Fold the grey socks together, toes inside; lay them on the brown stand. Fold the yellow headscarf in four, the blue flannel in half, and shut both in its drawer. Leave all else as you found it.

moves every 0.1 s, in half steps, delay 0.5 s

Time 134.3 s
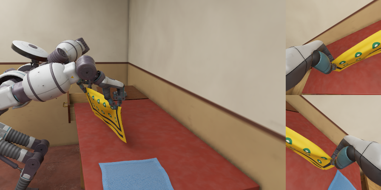C515 R470587507515598510579482558000t521550652i525569653m509556579e340581473 L416588580515598510421518442000t522450652i525431654m509444579e383530672

R564528552498500504500 L566528551496500505500e520526557
R564530552497500502500 L564530552495500504500e518526554
R564540552494500505500 L564540552494500505500e522538559
R564546552492500509500 L564546552493500508500e529558558
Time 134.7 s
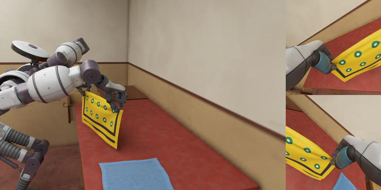C515 R474594514512599509577485562000t521550652i525569653m509556579e344579475 L417595584512599510423516438000t522450652i525431654m509444579e385531675

R562556549488500511500 L563556550490500513500e530566560
R560566547488500514500 L560564547488500514500e526566558
R556570545486500515500 L558568544486500515500e519558556
R554570545486500515500 L555572544486500515500e517560552
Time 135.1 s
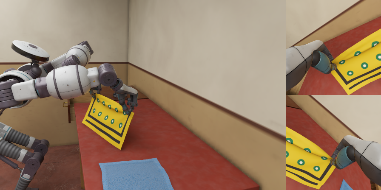C515 R487600525508599507577489562000t521550652i525569653m509556579e357570482 L431601595508599507422511438000t522450652i525431654m509444579e389536687

R552568543486500515500 L552568543485500516500e514560552
R550564540486500515500 L548564541486500515500e512558546
R541558534487500512500 L542556533488500514500e508548537
R533546528489502508500 L535548526490500510500
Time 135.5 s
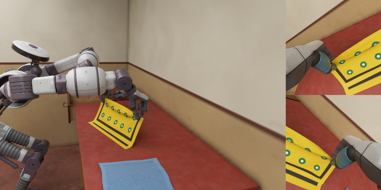C515 R500611535499600500578500563000t521550652i525569653m509556579e372564493 L443612605500600500422500437000t522450652i525431654m509444579e394549699

R527544522492502509500 L527544522492500509500
R528538521492500509500 L527540522492500509500
R528544524492500509500 L528542524490500510500e507554522
R527542522492500509500 L528542521492500509500e506552518
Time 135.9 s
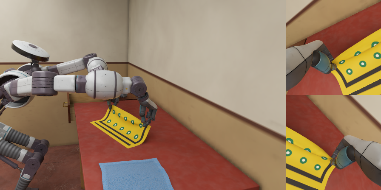C515 R510626543487599491577516562000t521550652i525569653m509556579e389564509 L453626614488599491423485438000t522450652i525431654m509444579e397561709

R518526514t501502499i500498499m500500502 L519526516t500498499i500504499m500500502
R509508506497500502500t501490501i499508501m500499505 L508506507498500501500t500509501i499493500m500501505
R502494499t500483502i498514502m500499511 Lt499517501i498486500m500501511
Rt500483502i498515502m500499507 L500496500t499517501i498485501m500501507
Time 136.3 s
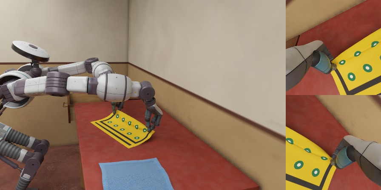C515 R516635548480597485576525561000t521550652i525569653m509556579e399567521 L460636618480597485424475439000t522450652i525431654m509444579e399569714

R501500502i499508501 L504500502
R504500502m500500503 Lm500500503
R504500502i500502500 L503500500
R504500502 L502498503
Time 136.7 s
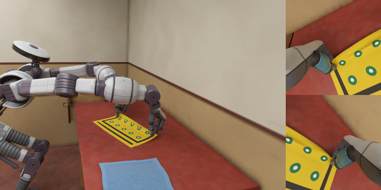C515 R521641551476595481574531559000t522549651i525570653m509555581e406570529 L464642622476595481426469441000t522452652i525430654m509445581e399576717

Rm500500503 L502498503m499500503
R502498503i499501500
L503500500m500500502
hold
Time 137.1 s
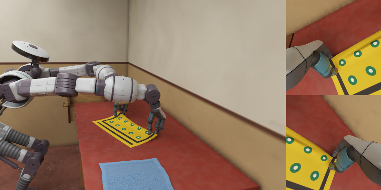C515 R521640551476595481574531559016t521532653i523583655m509554589e406570530 L464641622476595481426469441016t521468653i523417655m509446589e399576717

L500500500
hold
hold
hold
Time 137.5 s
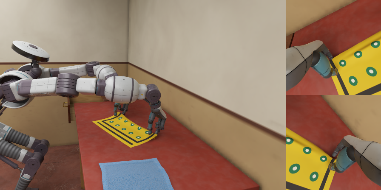C515 R521640552476595481574531559017t521532653i523584655m509554592e406570531 L464641622476595481426469441017t521469653i523415655m508446592e399576717

R496474501 L503474498t501501500i500499500
R487448502502502499500t500496500i500504500 L507448492500502500500t500505500i499495500
R474438505502512496500t500493500i499507500 L513440480496512498500t500508501i499492500
R459452506505524494500t500490500i499510500 L516454471494524495500t500510501i499490500
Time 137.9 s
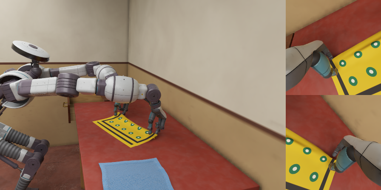C515 R521640552476595481574531559017t521532653i523585655m509554593e407570531 L464641622476595481426469441018t521469653i523415655m509446593e399576717

R456472508507530492500t500490500i499509500 L520474470492530493500t500508500i499492500e499492496
R458488507507532492500 L521488472492530493500
R459496508507534492500t500497500 L521496474491530492500
R459500508508534491500 L519500476490532493500
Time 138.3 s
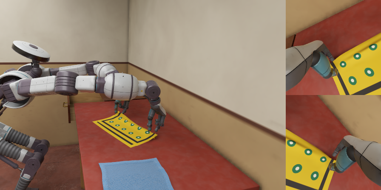C515 R520633553476595482575530559020t521530653i522587655m509554593e405567530 L466634621476595481425469442022t521471653i522412655m509446593e399574716

R458498507508534491500 L519498476490532493500
R458498507510534493500 L518500474491532492500
R459498508508534494500 L518500474491532492500
R460500507507534492500 L518500474491532494500e503516498
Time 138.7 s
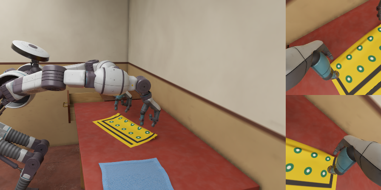C515 R511628554478597490588524542036t521519653i521597655m509554593e394559517 L469629615476595481413470460035t521480653i521403655m509446593e399572714

R460498510508534491500 L519500476491530494500
R460498510508534491500 L519500476490530493500
R462498509507534492500 L519500476490532493500
R462500509507534492500 L518500477491532492500
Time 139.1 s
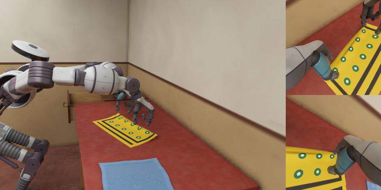C515 R502628556483599500597517520036t521519653i521597655m509554593e384553507 L473629610476595481405473483036t521481653i521403655m509446593e400576714

R460500507508534494500 L518500477491532492500
R460500507508534494500 L518500474490532493500
R460498507507534492500 L519500476491532494500e506522481
R460500510507536492500 L519502476491530494500e504520479
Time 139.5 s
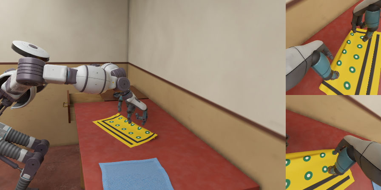C515 R494628558491599509599510496036t521519653i521597655m509554593e375549501 L477629604476595481403477507036t521481653i521403655m509446593e401580713

R457500510507536492500 L518500474491530492500
R457502510506534495500 L518500474490532493500
R457500510506534495500 L518500474490532493500
R460500510505534494500 L521500474491532494500
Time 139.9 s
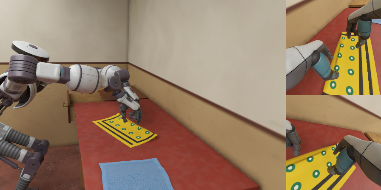C515 R487628560499599515596505472036t521519653i521597655m509554593e368546498 L481629599476595481407482531036t521481653i521403655m509446593e402586711

R457500510507534492500 L521502474492532493500e505508456
R456502511507534492500e492486503 L518502471491532492500e505494456
R456502511505534494500 L518500471491532492500e503490450
R461498512505530494500 L518498474491528494500e502492446
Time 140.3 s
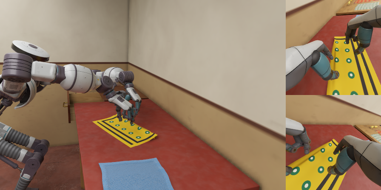C515 R478627562509598519586502449036t521519653i521597655m509554593e363544495 L485629594476595481416489553036t521481653i521403655m509446593e403591706

R476500508503520498500 L512500483495518496500e501494462
R491502502
hold
hold
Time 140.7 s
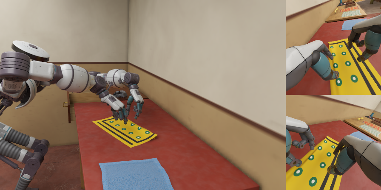C515 R470628564520596520571500429036t521519653i521597655m509554593e361543494 L489629588476595481430496571036t521481653i521403655m509446593e404593697

R501520504 L502520503e498502507
R505542506501500502500 L505540506e500504507
R505556506 L508554507e501514504
R506552505 L506552505e501522502
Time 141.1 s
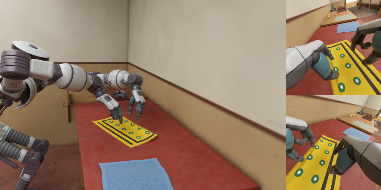C515 R466627565525595519562500421036t521519653i521597655m509554593e361541496 L491629585476595481438500579036t521481653i521403655m509446593e404592689

R501540502 L502542503
R498530501 L498530501
R498522501 L498522501
R500520500 L499520498
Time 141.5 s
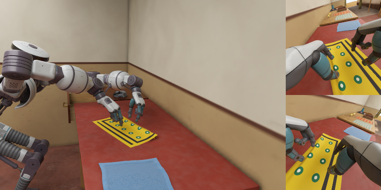C515 R466633566524595519562500421036t521519653i521597655m509554593e363541497 L491634586476595481438500578036t521481653i521403655m509446593e404592690

R502514499
hold
R502506499501500502500 L502510499
hold
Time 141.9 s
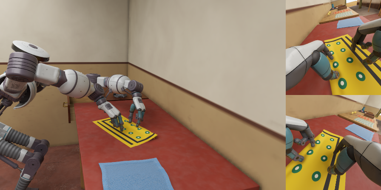C515 R467641566524595519562500421036t521519653i521597655m509554593e366544498 L492642587476595481438500578036t521481653i521403655m509446593e404596691

Lt500501501
Rt500502500i500498500 Lt500498501i500502500
Rt500504500i500497500 L502508499t500496500i500504500m500500499
Rt501510499i501491499m500500497 L502508499501500502500t500491499i501508499m500500497
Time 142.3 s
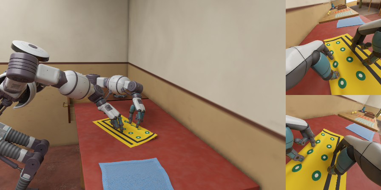C515 R467642566524595519562500422036t521519653i521597655m509554593e367544498 L492643587476595481438500578036t521481653i521403655m509446593e404598690

Rt501517498i502484498m500499496 L502508496t501482497i502515497m500501496
R502506496t501524495i503476495m500499496 Lt501476495i503522495m500500496
Ri502482496m500500496 Lt501480495i503519496m500500496
Rt500510498i501491499m500500496 L502504499t500487497m500500496
R502500499t500500501i500501501m500500496 L502500499t500497501i500503501m500500496
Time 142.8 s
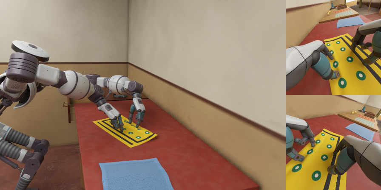C515 R467642566524595519562500422035t521520653i521597655m509554593e367545498 L492643587476595482438499578034t522480654i521405655m509446593e404597690

Rt499492503i499508503m500500496 L500498497t499505503i499495503m500500496
R502500499t499492503m500500497 Lt498509504i498491504m500500496
Rt499494502m500501498 L502502499t499508503
Rt499498501i499501501m500501501 L502504499t499507502m500500501
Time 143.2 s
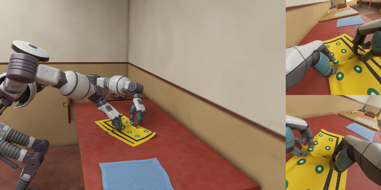C515 R467643566523595520562501422000t523543650i524574651m509553588e367545498 L492644587475595482438498578001t523457649i524426651m509446588e404598689

R502504499t499500500i500499500 Lm500500503
Rt500504499i501495499m500501501 L502506499t499505501m500500509
R503504498t500509498i501490498m500501499 L503506498t499502501m500499510
Rt501516496i502485496m500501498
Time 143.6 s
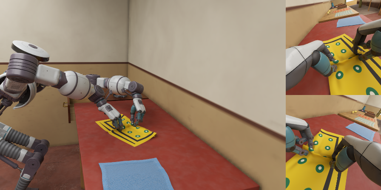C515 R467642566524595520562501422005t522540651i524578653m509554583e367545498 L492643586475595482438499578001t522457651i524425653m509446583e404598688

Rt501517495i502485495m500500497 Lt500494499i501505499m500499501
R502502499t501510497i502491497m500500497 Lt501485496i502514496m500500496
Rt500503500i500498500m500500497 L502506499t502478493i504521493
Rt500500501i500500501 Lm500500496
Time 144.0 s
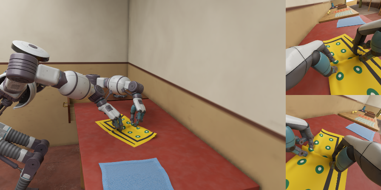C515 R467642566524595520562501422007t522539652i524578653m509555584e367545498 L493643586475595482438499578006t522460652i523422654m509447586e404597688

Rt500501500i500498500 L502502499t501487495m500500496
R502502499 Lm500500496
Rt500501500i500498500 Lt500488496i501511496m500500496
Rt500500501i500500501 Lm500500496
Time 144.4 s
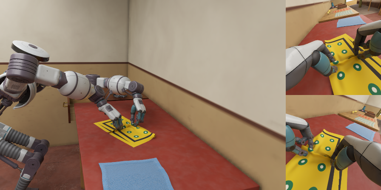C515 R467643565523595520562501422000t523549650i525568652m509555581e367545498 L493643586475595482438498578000t523456652i524427653m509445591e404597687

Rt500499501 Lt500490497i501509497m500500496
Lt500491498i501509498m500500496
Rm500500501 Lt500493498i501507498m500499497
Rt499501500i500498499m500500503 Lt500494498i501506498
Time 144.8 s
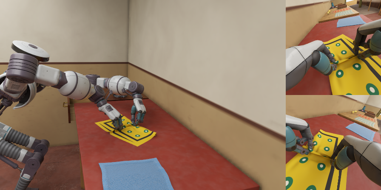C515 R468643565523595520562501422000t522549651i525569653m509555579e367545498 L493643586475595482438499578000t523451650i526431652m509445585e404598687

Rt500505499i501494498m500500502 L502504499t500493498i501507498
R502504499t500507498i501492498
Rt500507498m500500499 L502504499i501506498
R502504496t500508498m500500498
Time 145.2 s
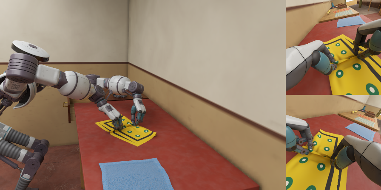C515 R468642565523595520562501422000t523549651i525569654m509555579e367545498 L493643586475595482438499578000t523451651i525431652m509445580e404598687

Ri501492497 L503504498i501507498
R503504498t500509497
Rt500509497i501491497
R502500499 L502500499
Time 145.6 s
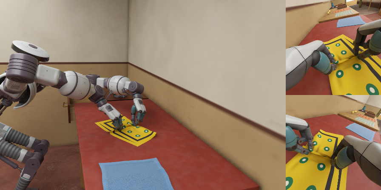C515 R468642565523595520562501422000t522549652i525568654m509555581e367545498 L493643585475595482438499578000t523451651i525431653m509444579e404598686

R502490499 L502490499
R502476499i501492497 L500476500t500493498i501506498
R500464500t500505499i501495499m500501499 L500464500t499497499i500502499
R498458501t499502500i500498500 L498458501t499499500i500500501e500474500
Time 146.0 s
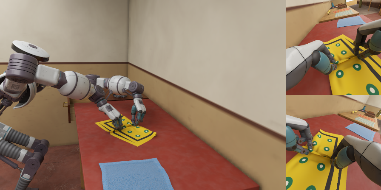C515 R468642565523595520562501422000t522549652i525568654m509555579e367545497 L493643585475595482438499578000t523451652i525431653m509444579e404598686

R500456500i500498499m500500501 L499456498m500500501e499470498
R500460500t500504499i500497499 L500460500i500501500
R500476500m500499502 L500478500t500498500i500502499m500500502
hold
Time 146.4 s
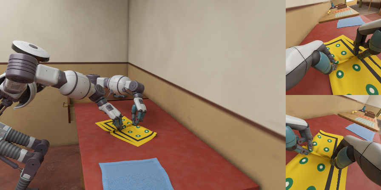C515 R468640564523595520562501422000t522549652i525568654m509555579e366545497 L494641585475595482438498578000t523451652i525431653m509444579e404596686

hold
hold
hold
L500498500
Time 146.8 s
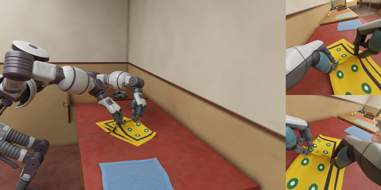C515 R468632565523595520562501422000t521549653i525568654m509556579e363542496 L493632585475595482438499578000t522451652i525430654m509444579e404591685

hold
hold
hold
hold
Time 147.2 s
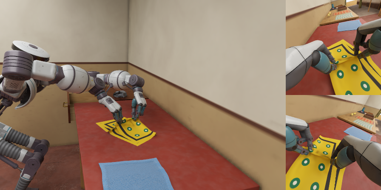C515 R468631565523595520562501422000t521549652i525568654m509555580e363542496 L493632585475595482438499578000t522451652i525430654m509444581e404591685

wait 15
R500510500
R500520500
R500530500
R501532502t501503499m500500501
R501526502t501497500i500503500m500500502
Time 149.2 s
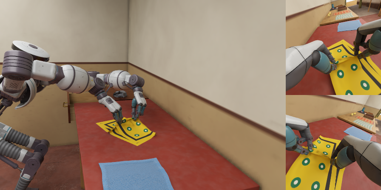C515 R468631565523595520562501422000t521549652i525568654m509555580e363542496 L493631585475595482438499578000t522451652i525430654m509444581e404591685

R500516500t500485501i498514501m499500505
R500506500t500477501i497522501m499499510
Rt500480500i498519500
R500498500m500500506
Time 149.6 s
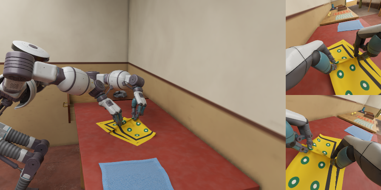C515 R468635565523595520562501422000t521549652i525568654m509555580e364543497 L493631585475595482438499578000t522451652i525430654m509444581e404591685

R499494498
R499488498m500500502
R499484498
R495482496
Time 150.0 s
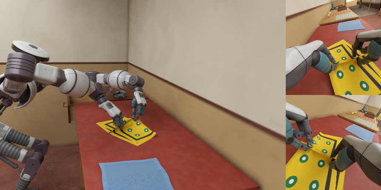C515 R468638565523595520562501422017t521532653i523585655m508554588e365544497 L493631585475595482438499578000t522451652i525430654m509444581e404591685

R491482494
R487484490
R485488486
R480496483
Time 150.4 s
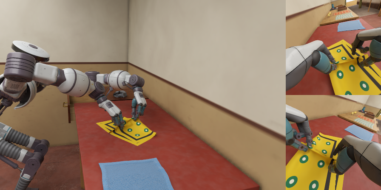C515 R468636565523595520562501422027t521525653i522591655m508554593e365544497 L493631585475595482438499578000t522451652i525430654m509444581e404591685

R478500481
R481502484
R484502489
R488506491
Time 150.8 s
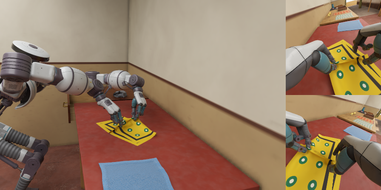C515 R466633563524595520562501422027t521525653i522592655m508554593e362544495 L493631585475595482438499578000t522451652i525430654m509444581e404591685

R492506493
hold
hold
hold
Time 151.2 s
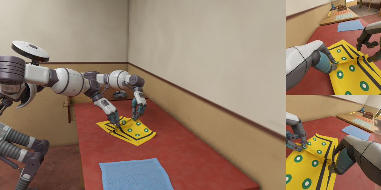C515 R462633560524595520562501422027t521525653i522592655m508554593e357546490 L493631585475595482438499578000t522451652i525430654m509444581e404591685

R508510494500492500500
R514520489500486500500
R513528488500486500500
R507528492502492499500
R503526498502496499500
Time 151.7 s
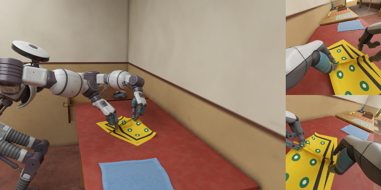C515 R460634559523595520562501422027t521525653i522592655m508554593e355548489 L493631585475595482438499578000t522451652i525430654m509444581e404591685

R500522500
R500518500
R500516500
R500510500
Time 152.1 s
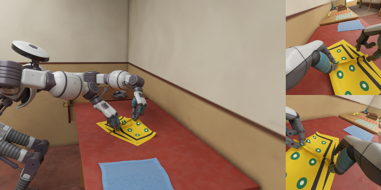C515 R462637557522595521568501426027t521525653i522592655m508554593e355551487 L493631585475595482438499578000t522451652i525430654m509444581e404591685

Rt500501500i500499500
R500508500
Rt500509499i500491499m500500498
Rt501517497i502483497m500499496
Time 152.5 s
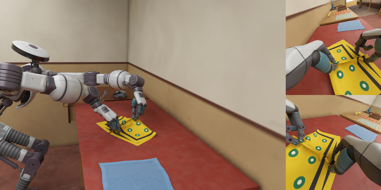C515 R463642557522595522569501428027t521525653i522592655m508554593e355553486 L493631585475595482438499578000t522451652i525430654m509444581e404591685

Rt502523495i503477495
R502506499t502519495i503481495m500500496
Rt501513497i502488497m500500496
Rt500505500i501496500m500500496
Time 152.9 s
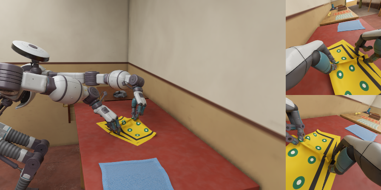C515 R463642557522595522569501427027t522525653i522591654m508554593e355554486 L493631585475595482438499578000t522451652i525430654m509444581e404591685

Rt499499502i499502502m500500496
Rt498494503i498506503m500500496
Rt498492503i498507503m500500496
R502502499i499505502m500501498
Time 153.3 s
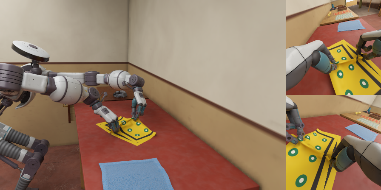C515 R463643557522595522569501427000t524548648i525568650m508553588e356554486 L494631585475595482438499578000t522451652i525430654m509444581e404591685

Rt499493502i499505502m500501501
Rt500498501i500501501m500501505
Rt500502500i501497499m500500504
Rt500508499i501493498m500501500
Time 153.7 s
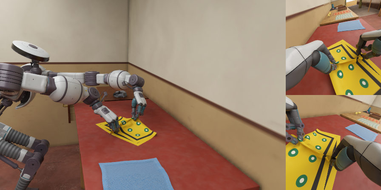C515 R463643557522595522569501427000t523547650i525571652m509554583e356554486 L493631585475595482438499578000t522451652i525430654m509444581e404591685

R502506499t500508498i501493498m500500497
Rt500505499i500496499m500500496
Rt498491502i498508503m500499508
Rt498490503i498510503
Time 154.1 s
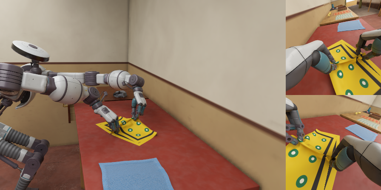C515 R463642556522595522569501427001t522543652i524573654m509554584e356554486 L493631585475595482438499578000t522451652i525430654m509444581e404591685

Rt498489503m500500508
Rt498490502i499507501
Rm500501502
Rt498492501
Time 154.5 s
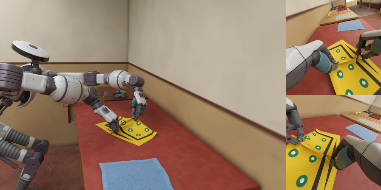C515 R463643556522595523569501428000t523548651i525568652m509555582e356554486 L493631585475595482438499578000t522451652i525430654m509444581e404591685

Rm500500501
hold
Rt498494501i500501501
R500508500497500500500t498490501i499506501
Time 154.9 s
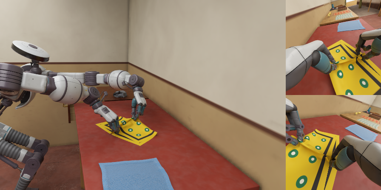C515 R463642556522595523569501427004t522541653i524576655m509554592e355554486 L493631585475595482438499578000t522451652i525430654m509444581e404591685

R500506500495498496500t498486501i499510501
R502506499494496495500t498482500i498515500
R502506496496494498500t498482500i499509499
R504508495t498485500i500502499
R506508495500494500500i500498500
R506508495500494500500t498493500
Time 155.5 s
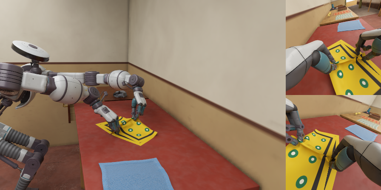C515 R464642556523595522569500428010t521536653i523580656m509554593e356554486 L493631585475595482438499578000t522451652i525430654m509444581e404591685

R506508495500494500500t498496500i500498500
R505508496500494500500t498499500
R505506496500494500500t498502500
R505506496t498504501
